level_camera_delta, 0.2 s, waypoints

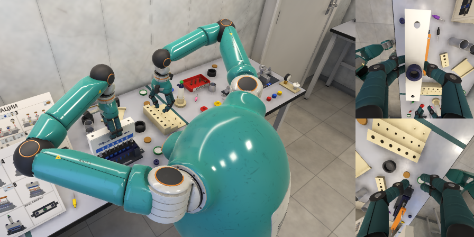R -39 732 873, 0 100 0, 90 1 -44, 23, tips 0 -20 146, 12 20 146, -12 19 146. L -211 685 670, 0 100 -1, -59 1 80, 26, tips 0 21 145, 12 -21 146, -12 -21 146. Base. Camera 924, 3 67 74, 100 -4 0

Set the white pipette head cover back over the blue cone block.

R500500500500500500501t500500500i500500500m500500500 L498499521500500500485t500475489i500521492m500521492 B500500500
